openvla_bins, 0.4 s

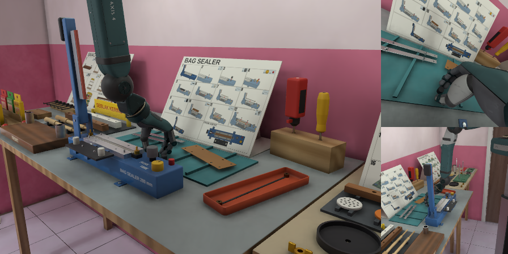R -98 71 940, -10 89 44, 92 -9 39, 25, tips 15 27 124, 23 67 125, 7 67 125. Base. Camera 1138, -1 -96 -26

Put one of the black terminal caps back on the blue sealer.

128 128 128 128 128 128 27 128 135 128 128 121 128 128 122 128 128 128 128
